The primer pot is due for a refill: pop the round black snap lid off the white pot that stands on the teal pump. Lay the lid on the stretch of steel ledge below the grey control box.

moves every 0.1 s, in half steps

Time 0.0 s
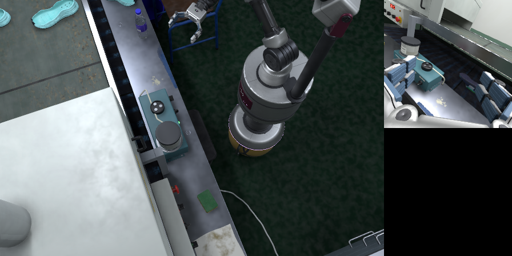C568 R486843507439518423421487560120e555766517

hold
R499504484502500498500
R496508457505500495500
R494514422508500491500
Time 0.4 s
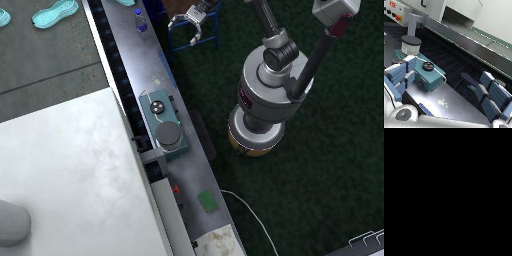C568 R485844501439521423421487559120e555764515

R492520399510500488500
R491522389511502486500
R492522385511502484500
R492524383511500484500
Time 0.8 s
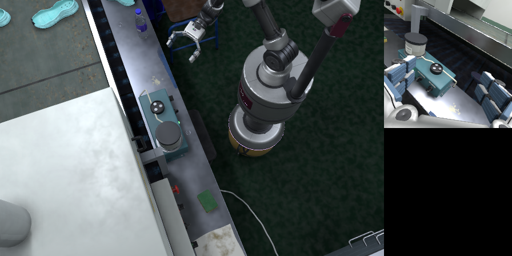C568 R484848479441533426420490559120e552756502

R492524383513500484500
R492524385513500484500
R492522383513500486500
R492522385511500486500
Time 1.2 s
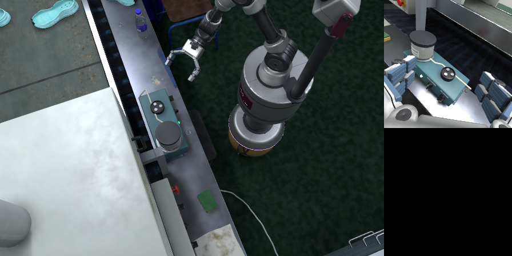C568 R483853455445545430419493559120e550751487

R490522383511500486500
R490522384511500486500
R490522383513502486500
R492522385513502484500
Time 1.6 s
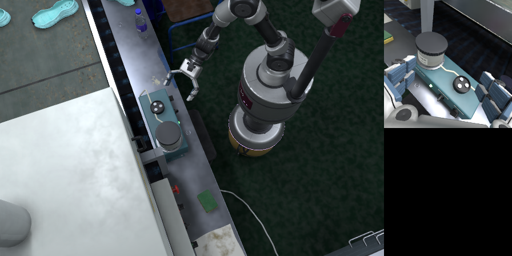C568 R482858432449556435419496559120e548748471

R492520387511500486500
R492518399508500487500
R491516413508500489500
R492512432508500491500
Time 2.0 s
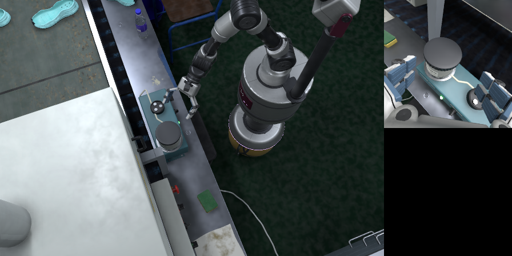C568 R481862412455565439419499559120e548748457

R493508448505500495500
R497504469503500496500
R499502486
hold
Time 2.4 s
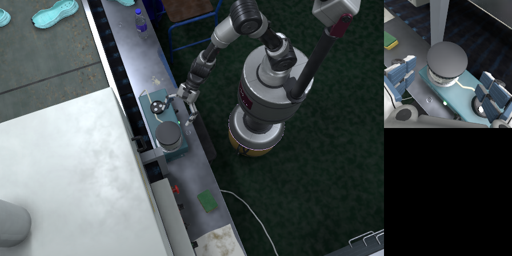C568 R481863407456567440419500559120e548748453

hold
R498502498
R492520488498502502500
R484538475
R474554463495502503500
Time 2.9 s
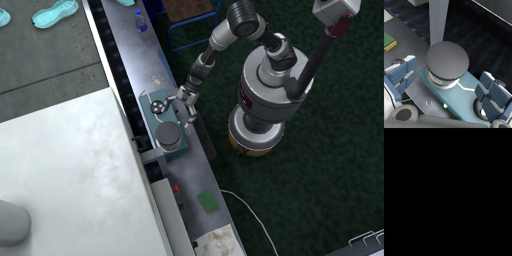C568 R479867404455566440420500560120e544751451

R469554456
R468540454497502504500
R466518453
R469504460
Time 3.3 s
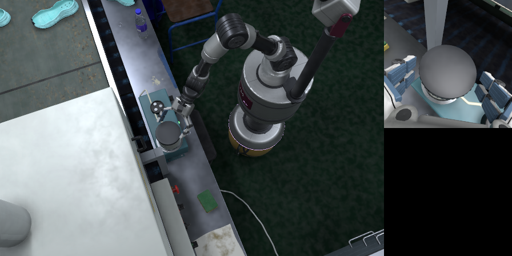C568 R473875395453564439420500561120e536759444

R473500467
R478500474
R483500479
R490500488
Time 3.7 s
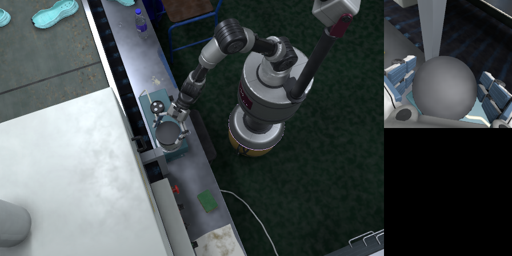C568 R468875389453564439420500561120e535761441

R497498495
hold
hold
hold
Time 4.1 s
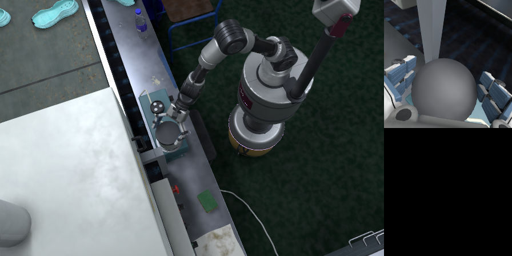C568 R468875388453564439420500561120e535761440

R500500500500500500460
R500500500500500500460
R500500500500500500460
R500502498500498500490
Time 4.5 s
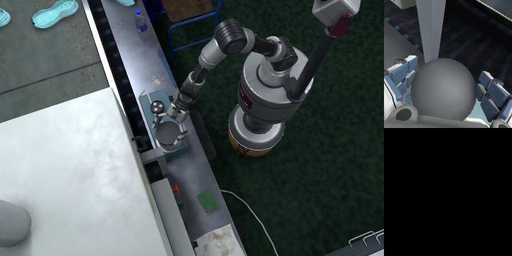C568 R468875389453564439421500561117e535761441

R500502498500498500490
R500502498500500500490
R500498498
R500494498
